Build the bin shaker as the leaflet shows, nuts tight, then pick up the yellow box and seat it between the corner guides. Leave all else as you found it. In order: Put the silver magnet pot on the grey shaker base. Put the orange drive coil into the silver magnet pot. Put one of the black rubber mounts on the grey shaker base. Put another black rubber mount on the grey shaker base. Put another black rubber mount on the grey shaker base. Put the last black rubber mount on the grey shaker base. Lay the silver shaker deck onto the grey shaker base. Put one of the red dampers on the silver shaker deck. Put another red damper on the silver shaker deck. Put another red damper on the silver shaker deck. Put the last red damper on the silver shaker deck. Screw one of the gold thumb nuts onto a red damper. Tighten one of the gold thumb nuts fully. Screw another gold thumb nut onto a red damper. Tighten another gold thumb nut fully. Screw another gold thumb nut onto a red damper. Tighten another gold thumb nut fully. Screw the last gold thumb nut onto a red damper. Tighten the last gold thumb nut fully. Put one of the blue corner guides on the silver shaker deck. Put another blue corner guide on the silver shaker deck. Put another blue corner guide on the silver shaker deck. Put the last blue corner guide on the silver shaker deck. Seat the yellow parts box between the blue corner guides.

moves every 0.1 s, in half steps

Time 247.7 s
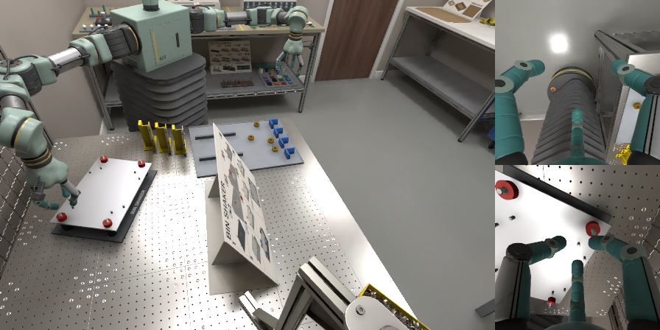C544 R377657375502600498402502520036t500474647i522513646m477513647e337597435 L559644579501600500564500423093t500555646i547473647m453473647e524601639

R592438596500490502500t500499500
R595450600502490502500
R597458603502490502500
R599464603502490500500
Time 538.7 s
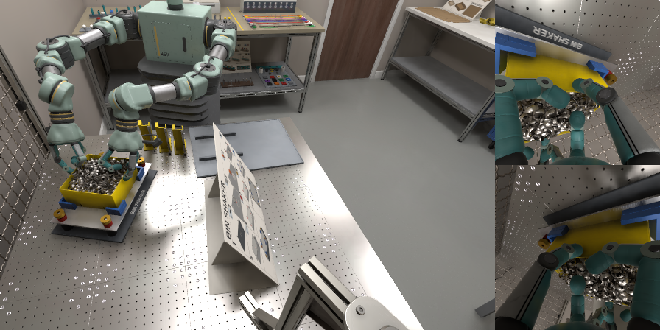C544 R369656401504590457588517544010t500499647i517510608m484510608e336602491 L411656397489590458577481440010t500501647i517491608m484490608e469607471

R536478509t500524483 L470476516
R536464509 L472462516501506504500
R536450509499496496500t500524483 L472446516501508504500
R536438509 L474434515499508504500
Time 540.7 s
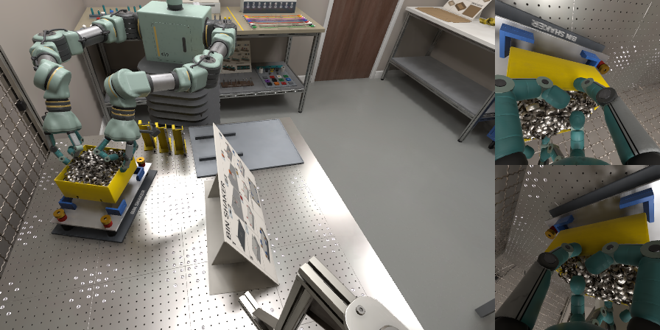C544 R370646402504590457589517543011t500498648i517510608m484510608e336596491 L412646397489591459576482438011t500502648i517491608m484490608e469600471

Rt500526480
R532486506 L472486516t500474480
R531494504 L470494516499504504500
R529504504499492496500t500525481 L469504516499502504500t500473480
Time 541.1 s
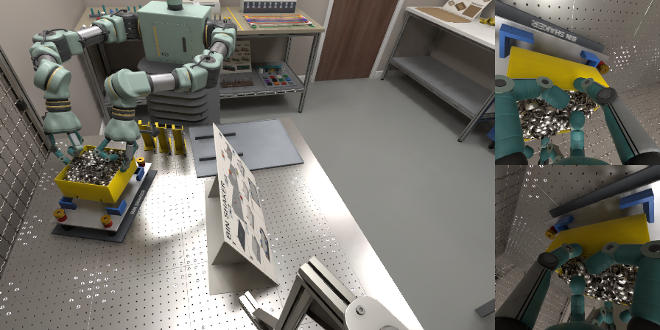C544 R370646402504590457589517543010t500499647i517510608m484510608e336596491 L412646397489591459576482438011t500502648i517491608m484490608e469600471

R529512504 L469514516
R531516504 L470516516
R533516504 L472518516
R534516506497494496500 L472516516
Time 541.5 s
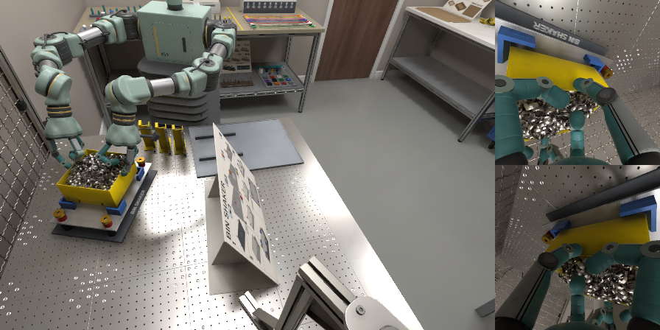C544 R369651402504591458588516544010t500499647i517510608m484510608e335599491 L411651397489591459577482439011t500502648i517491608m484490608e469603471

R536512505t500525482 L472512516
R534510506 L472510516
R534506506 L472508516t500474480
R534502506t500525482 L472504516
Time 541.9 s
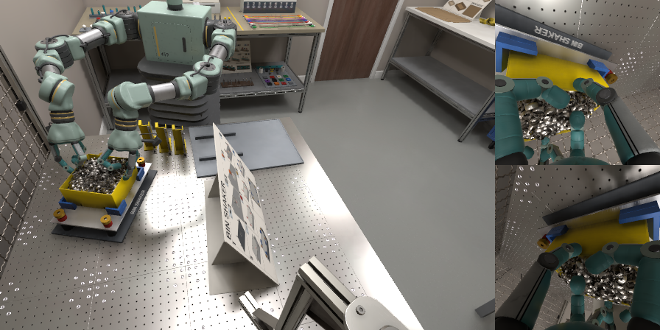C544 R370656402504590457588517544010t500498648i517510608m484510608e335601491 L411656397490591459577481439011t500502648i517491608m484490608e469606471

R534500508
Lt500474480
Lt500474480
Rt500525482
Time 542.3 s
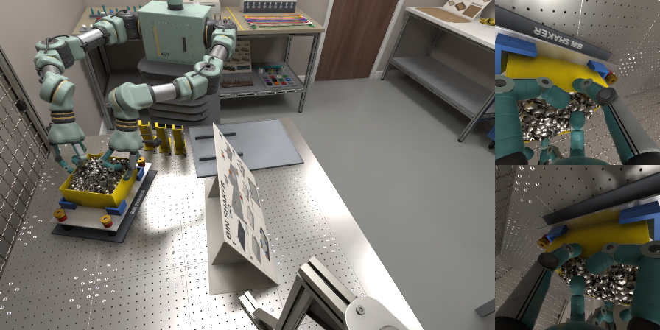C544 R370656402504590456588517544010t500499648i517510608m484510608e335602491 L412656397489590458577481439010t500501647i517491608m484490608e469607471

hold
hold
hold
hold
R534482508 L470480514
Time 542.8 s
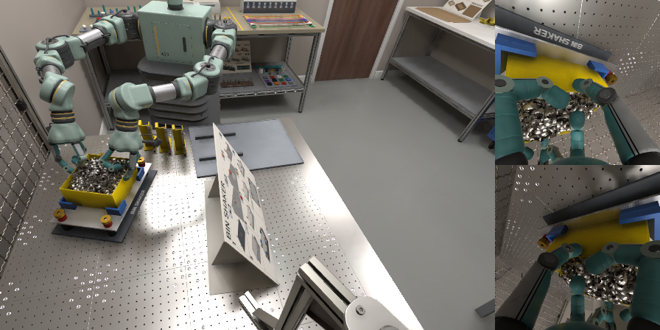C544 R369656402504590456588517544010t500499647i517510608m484510608e335602491 L412656397489590458577481439010t500501647i517491608m484490608e469607471

R534468508 L470464514t500475481
R536454507499496496500 L472450514501508504500
R536440507 L472436516
R536432509 L475432517
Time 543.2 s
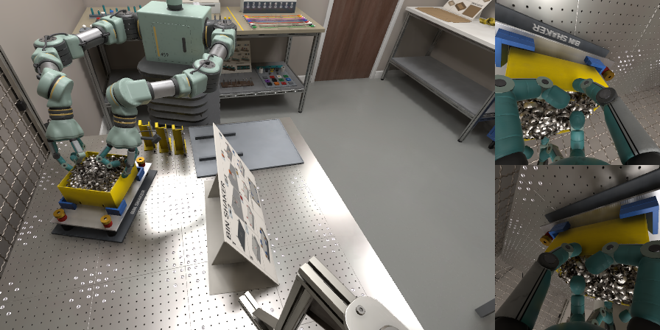C544 R370652402504590457589517543011t500498648i517510608m484510608e335599491 L411651397489591459577482439010t500501647i517491608m484490608e469604471

R536434509499496496500t500526481 L475434517t500475481
R536450507499496496500 L474450515
hold
hold
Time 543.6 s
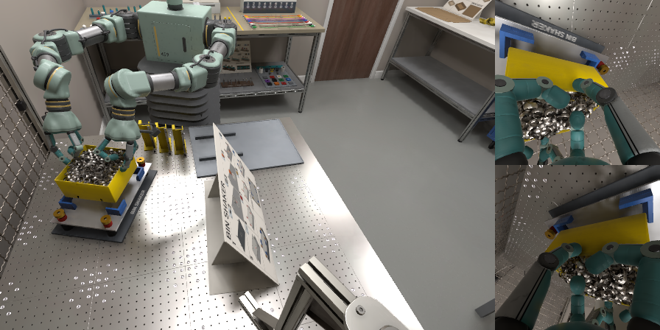C544 R370646402504590457589516543011t500498648i517510608m484510608e336596491 L412646397489591459577481438010t500501647i517491608m484490608e469600471

R534482506 L472482516
Lt500475482
Rt500526480
R532488506 L472488516t500475482
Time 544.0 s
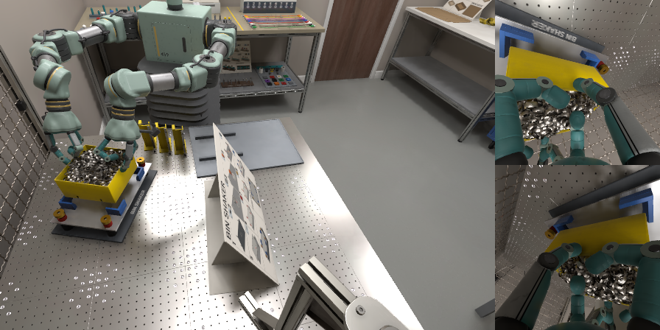C544 R370646402504590457589516543010t500498648i517510608m484510608e336596491 L412646397489591459577482438011t500502648i517491608m484490608e469600471

R529498504497492496500 L470500516
R529510503 L469510516499504504500
R529516503 L470516516t500474481
R531516504t500525481 L470516516
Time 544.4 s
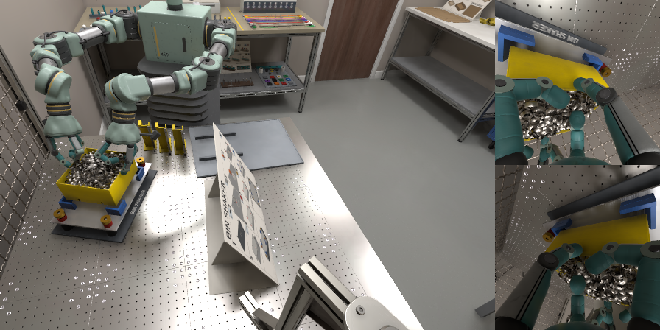C544 R370649402504590457588517544010t500499647i517510608m484510608e335598491 L411649397489591459577481439011t500502648i517491608m484490608e469602471

R534516506 L472518516t500474480
R534514506 L472514516
R534510506 L472510516
R534508506 L472506514t500474480
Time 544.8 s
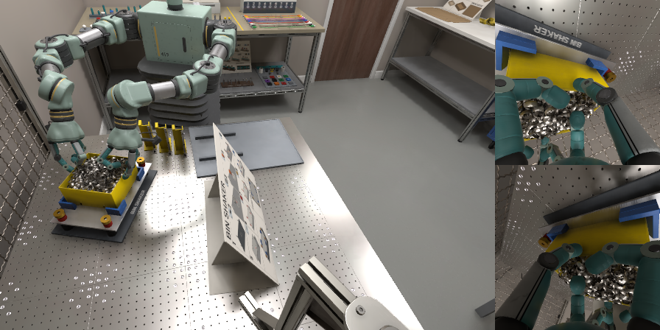C544 R369655402504590457588517544010t500499647i517510608m484510608e335601491 L411655397489591459577481439010t500502648i517491608m484490608e469605471

R534504506t500525482 L472506514
R534500506 L472500516
hold
R534498506 L470494516
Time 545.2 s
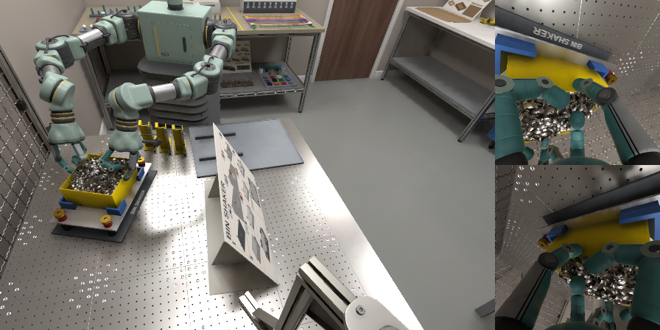C544 R370656402504590456588517544010t500499647i517510608m484510608e335602491 L412656397489590458577481439010t500501647i517491608m484490608e469606471

hold
hold
Rt500524482 Lt500475481
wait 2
R534488508 L470484516
R534474508t500524483 L470470516t500475482
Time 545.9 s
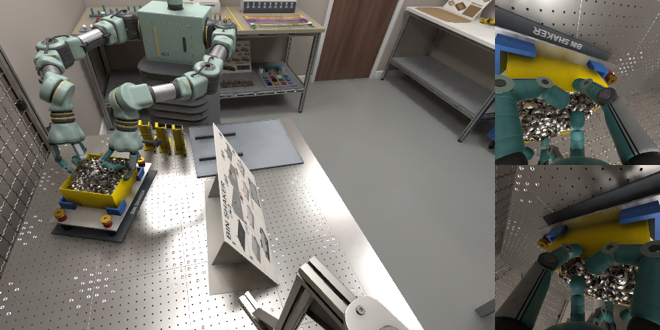C544 R370656402504590457588517544010t500499647i517510608m484510608e335602491 L412656397489590458577481439010t500501647i517491608m484490608e469606471

R534458508 L470456516
R534444508499496496500 L472442516t500475482
R536434509 L474432515499508504500
R536434509 L475432517
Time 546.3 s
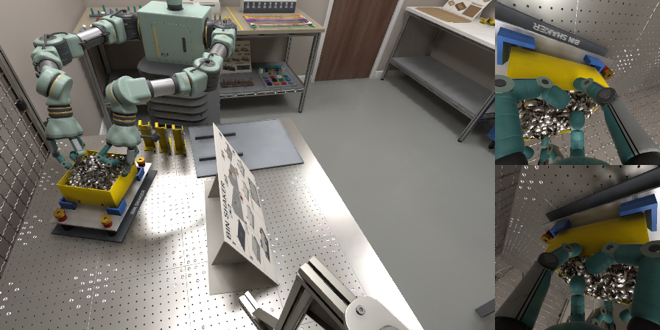C544 R370650402504590457589517543011t500498648i517510608m484510608e335599491 L411650397489591459577481439011t500502648i517491608m484490608e469603471

R536444507 L474444515t500474481
R534460506499496496500 L474462515
Lt500474480
hold
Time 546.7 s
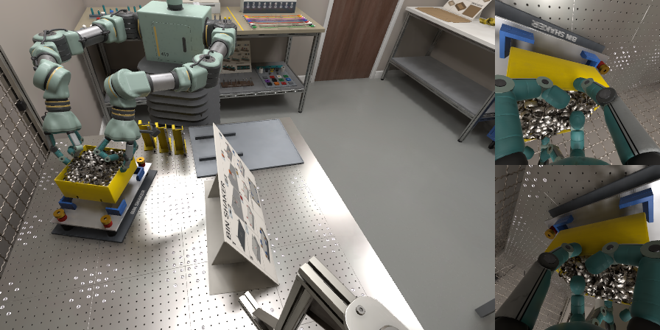C544 R370646402504590458589516543011t500498648i517510608m484510608e336596491 L412646397489591459576481438011t500502648i517491608m484490608e469600471

hold
Rt500526481 Lt500474480
hold
hold
